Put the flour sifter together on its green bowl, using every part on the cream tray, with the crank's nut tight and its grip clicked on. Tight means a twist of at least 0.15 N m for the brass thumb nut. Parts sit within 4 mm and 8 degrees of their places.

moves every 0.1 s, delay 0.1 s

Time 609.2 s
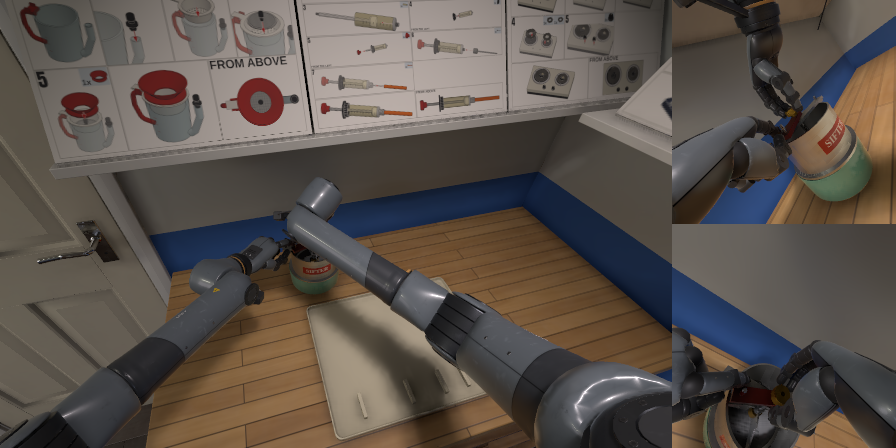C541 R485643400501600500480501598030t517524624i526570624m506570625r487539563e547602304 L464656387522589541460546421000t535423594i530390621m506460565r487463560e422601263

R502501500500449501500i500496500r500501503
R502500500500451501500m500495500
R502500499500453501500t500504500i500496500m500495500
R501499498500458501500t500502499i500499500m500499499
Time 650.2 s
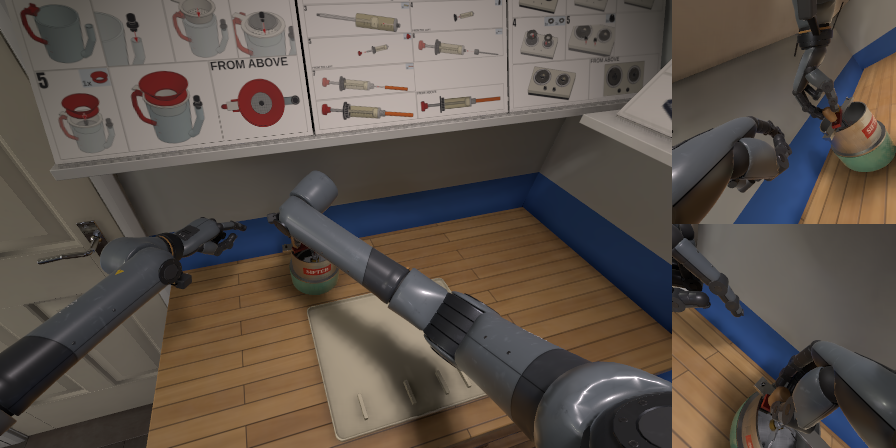C541 R475639393498600496461503592017t517530623i525564625m506563625r486542556e547602303 L435635379520590539459544420000t535423594i530390621m506460565r487463560e397591251

hold
R501500497
hold
Rt502515496i499491497m500492497r500501500
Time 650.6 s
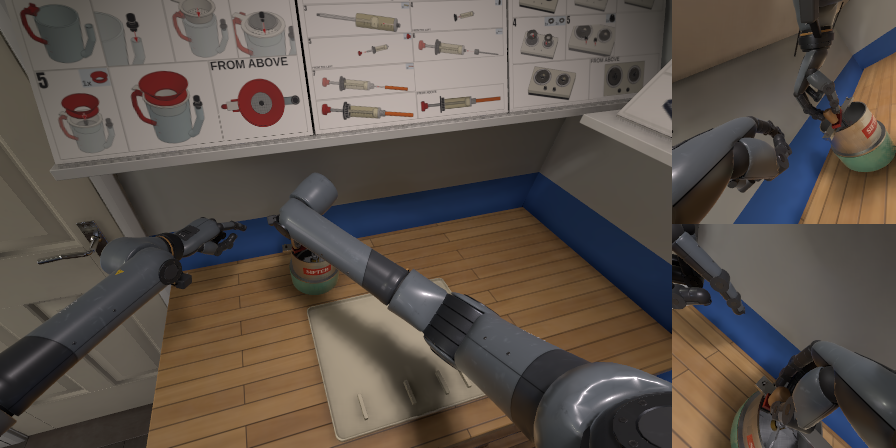C541 R474640393498600496461503592017t517530623i525564625m506563625r486542556e547602303 L435635379520590539459544420000t535423594i530390621m506460565r487463560e397591251

Rt501506499i500497499m500497499r500501500
Rt500499500i500501500m500501500r500499500
Rt500499500r500499500
Rt500499500i500502500m500502500
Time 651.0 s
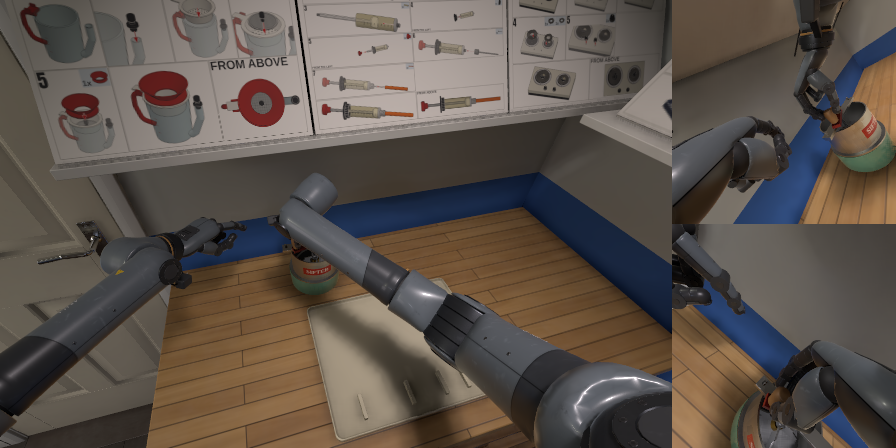C541 R474640393498600496461503592019t517528623i525564625m506564625r486543556e547602303 L435635379520590539459544420000t535423594i530390621m506460565r487463560e397591251

Rt500498500i500502500m500502500
Rt500496500i501505500m500506500r500500501
Rt500495500m500506500r500499505
Rt500497500m500504500r500498507
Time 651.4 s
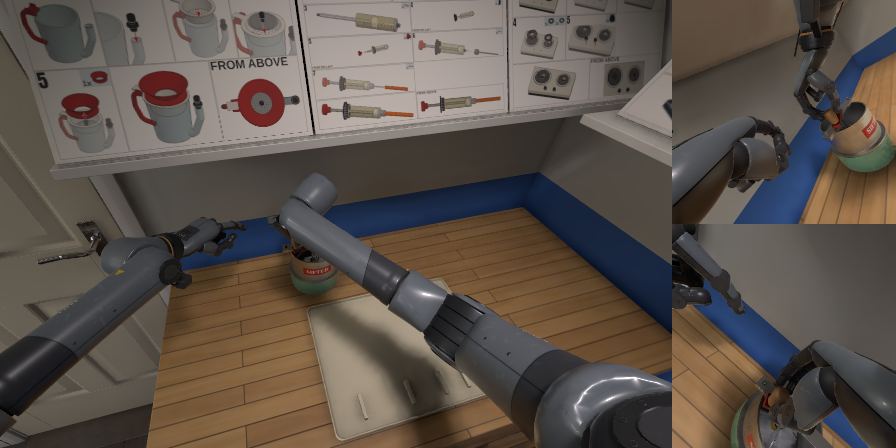C541 R474640393498600496461503592024t517526623i525567625m506567625r487542556e547602303 L435635379520590539459544420000t535423594i530390621m506460565r487463560e397591251

Rr500499508
hold
R501499498r500500503
Rr500500502
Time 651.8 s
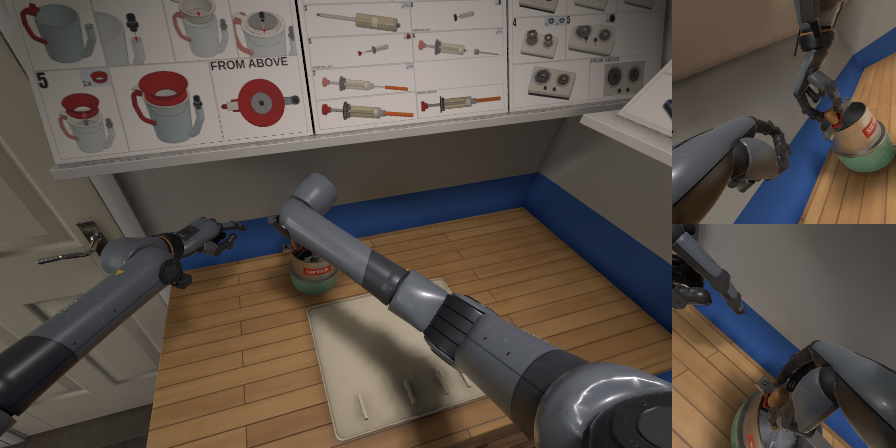C541 R474640393498600496461503592031t516523623i526570625m506571625r487540564e547602303 L435635379520590539459544420000t535423594i530390621m506460565r487463560e397591251

R501494499501500500500
R500488499502500499500
R500487498502500498500
R501489498502500499500t500502500i500498500m500497500
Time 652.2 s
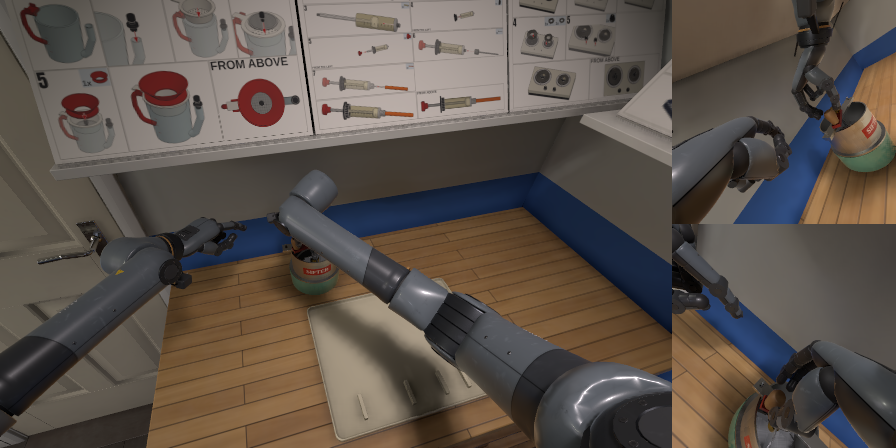C541 R474637393499600498461502592031t516523623i526571625m506571625r487540567e547602303 L435635379520590539459544420000t535423594i530390621m506460565r487463560e397591251

Rt500505500i500495500m500494500
hold
Rt500504500i500495500m500494500
R500502498t500504500i500495500m500494500
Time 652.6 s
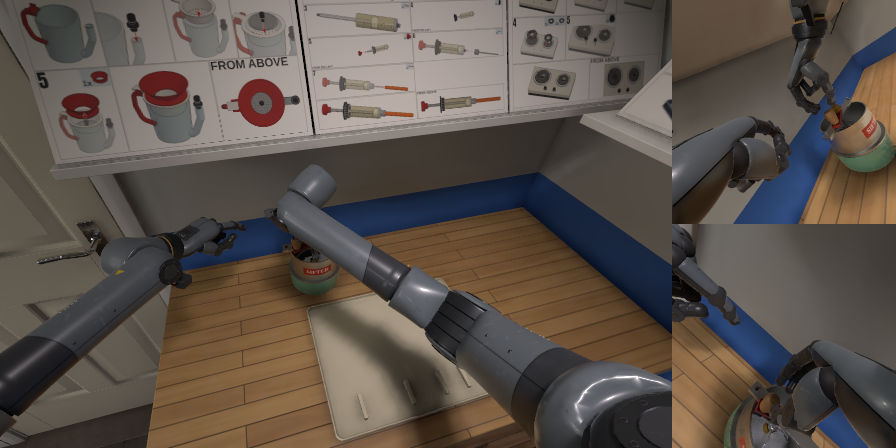C541 R475635393499600500461500592023t516527623i525567625m506566625r487540567e547601303 L435635379520590539459544420000t535423594i530390621m506460565r487463560e397591251

Ri500495500m500494500
Rt500504500i499495500m500494500
R501501498t500504500i499494500m500494500
R501502498t500504500i499494500m500494500
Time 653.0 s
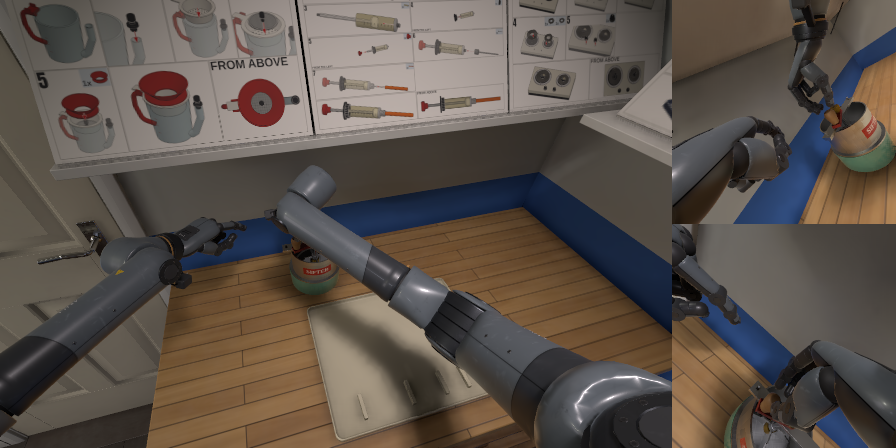C541 R474635393500600499461500592013t517530624i525561625m506559625r487540567e547601303 L435635379520590539459544420000t535423594i530390621m506460565r487463560e397591251

R501504498t500504500i499494500m500494500
R500505498t500504500i499494499
R500506498t500505500
R501507498t500505500i500497500
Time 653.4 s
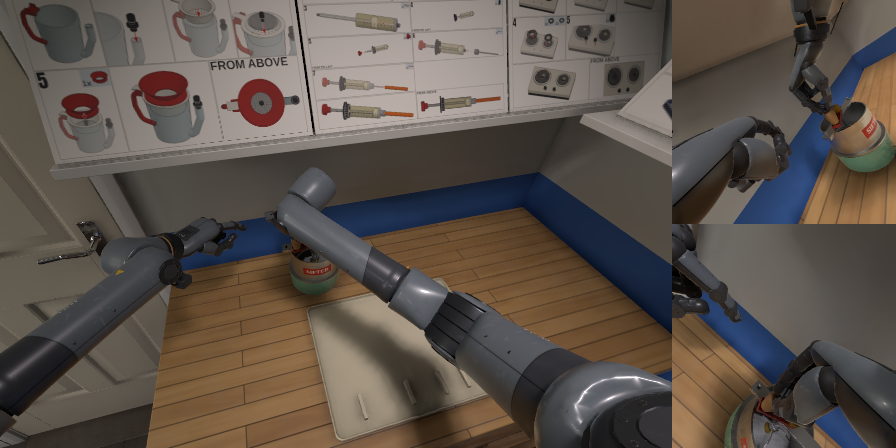C541 R474636393499600500461500592001t517535624i524554625m506552625r487540567e547602303 L435635379520590539459544420000t535423594i530390621m506460565r487463560e397591251

R502509497500500499500t500505500
R502511497t500502500i500501500m500501500
R501511497t501507497i500497498m500497499r500500499
Rr500500498
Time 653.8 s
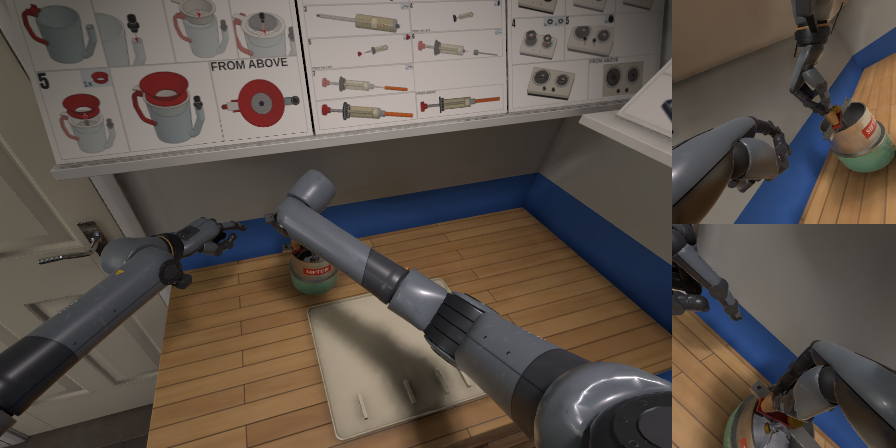C541 R474637394500600501461499592000t517538624i524552625m506549623r487540567e547602304 L435635379520590539459544420000t535423594i530390621m506460565r487463560e397591252

Rt501506498
Rr500500498
hold
R502510499
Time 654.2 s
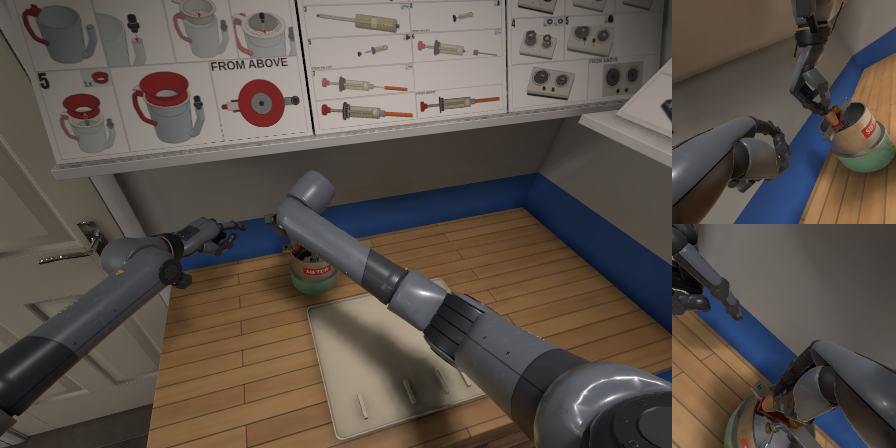C541 R474637394500600501461499592000t517539623i524553624m506547622r487540565e547602304 L435635379520590539459544420000t535423594i530390621m506460565r487463560e397591252

R502512499
hold
R502513498
R502513498
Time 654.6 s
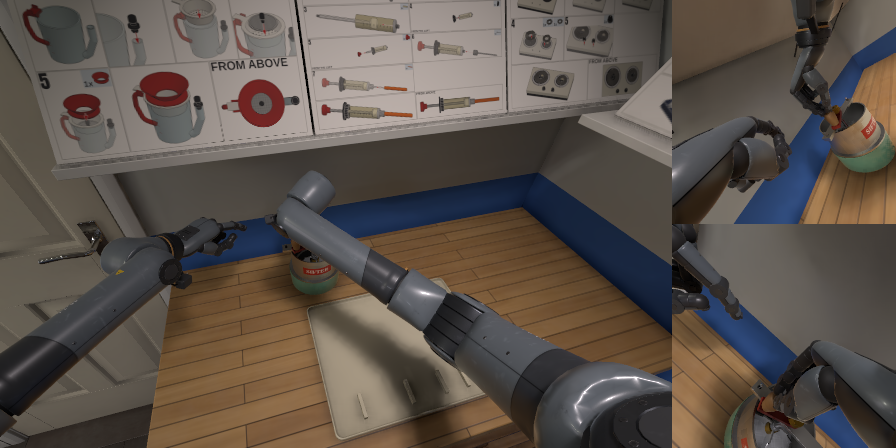C541 R474637394500600501461499592000t516539623i524553624m506547623r487540564e547602304 L435635379520590539459544420000t535423594i530390621m506460565r487463560e397591252

hold
hold
R501505499e494493506
R502496498e496491507
R505485495t501504499i500497499m500502501
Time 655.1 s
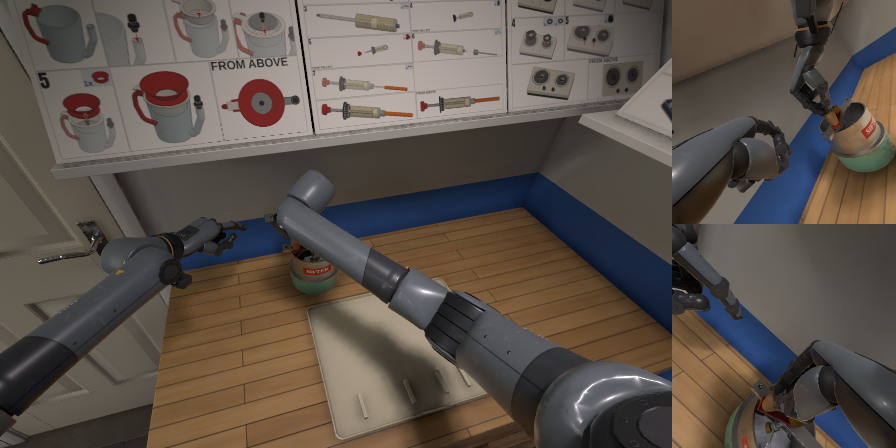C541 R474637394500600500461500592000t517539623i524553625m506547623r487540564e547601304 L435635379520590539459544420000t535423594i530390621m506460565r487463560e397591252

R509475490t500500499i500502500m500505501r500500502
R517476478t500493500i501510501m500512501r500500503
R525484468t500497501i500504501m500506501
R529489465t500493501i501507501m500509501
